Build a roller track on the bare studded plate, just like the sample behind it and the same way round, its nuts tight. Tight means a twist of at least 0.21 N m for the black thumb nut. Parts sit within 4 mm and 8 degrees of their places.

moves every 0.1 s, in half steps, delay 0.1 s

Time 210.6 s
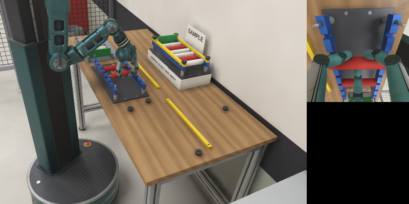C535 R475669544496600509400495507034t500476652i521512653m476514656e407641519

hold
R500500502
R500502500
R502518500500502500500
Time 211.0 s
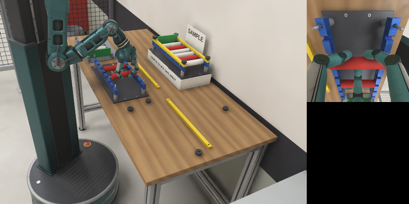C535 R475669544496600509400496506034t500476652i521512653m476514656e405641519

R502532502
R500532502500502502500
R500524500
R500518500
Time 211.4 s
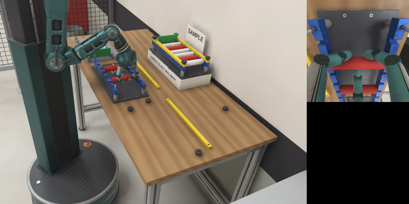C535 R476675544496600509400495508034t500476652i521512653m476514656e404641518

R500516500
hold
R500502500
hold
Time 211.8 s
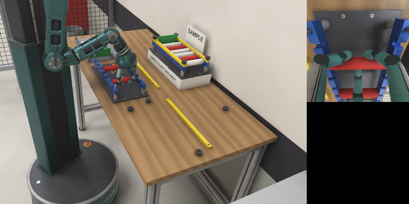C535 R476678544496600509400495508035t500476652i521512653m476514656e402640518

hold
Rt500499500i501500500m505497499
Rt500499500i499500500m501500500
R500498500i501500500m499500500
Rt500499500i501501500m499501500
R500498500t500498500i502501500m498501499
R500494500t500497500i503502500m498501499
R500480500t500494500i506503500m495503498
R500462502i506503499m498501498
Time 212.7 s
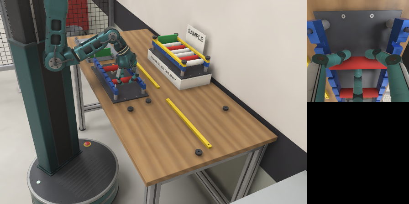C535 R476677544496600509400495508039t500474652i523513653m473515655e403641518

R500438502t500497500i503502499m500500498
R507422503498506500500i500500499
R530430516494524501500i499499500m502499499
R552454532492544502500
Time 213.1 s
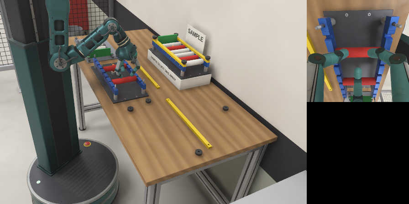C535 R476665544496600508401496510047t500469652i527516652m472516653e409642520

R566484541490558500500
R568508541489560498500
R559514534489552498500
R542512526493538497500
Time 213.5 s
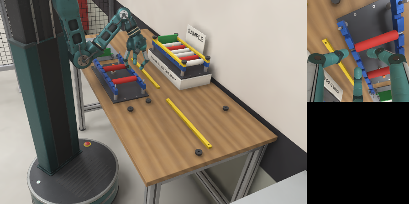C535 R489660552499600503411497546045t500469652i526515652m473516653e429641531

R523506513497520497500
hold
R500500498500502500500
hold
